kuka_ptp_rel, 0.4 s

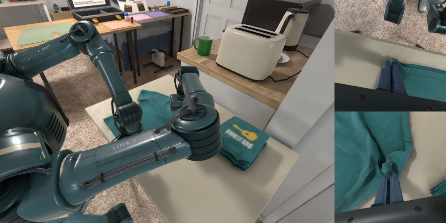R joints 104 27 -111 80 -75 79 -6, 536 -144 57, 0 -1 -100, 83 -56 1, 3. L joints 111 -15 -112 94 -70 63 -81, 304 -138 15, 0 0 -100, 1 100 0, 2. Torso joints 260. Base. Camera 145 -469 553, 50 55 -67, 75 -66 3

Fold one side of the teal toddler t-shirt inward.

R: PTP_REL {A1 0.15, A2 0.18, A3 0.07, A4 -0.02, A5 0.12, A6 0.19, A7 0.64}
R: GRIP(0.4)
L: GRIP(0.9)
